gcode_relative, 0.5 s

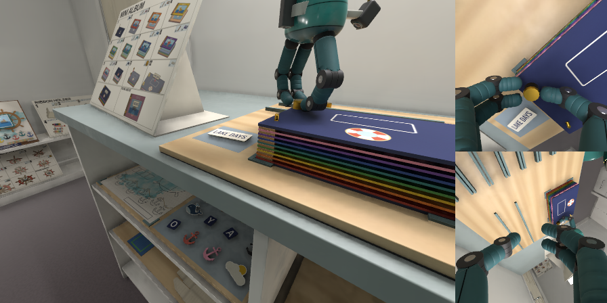R 517 -361 1016, -6 59 -80, -73 52 44, 27, tips 0 -23 145, 12 22 146, -12 21 146. L 476 -18 837, 1 0 -100, -94 -34 0, 21, tips 0 20 129, 12 -19 131, -12 -18 131. Base. Head 13 25. Camera 180 21 897, 88 21 -42, 23 -97 0

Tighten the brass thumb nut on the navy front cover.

T1 G91 G1 X0.0 Y0.0 Z0.0 A0.0 B0.0 C0.0 S26.8
T2 G91 G1 X0.2 Y0.2 Z0.8 A0.1 B0.4 C58.0 S21.4
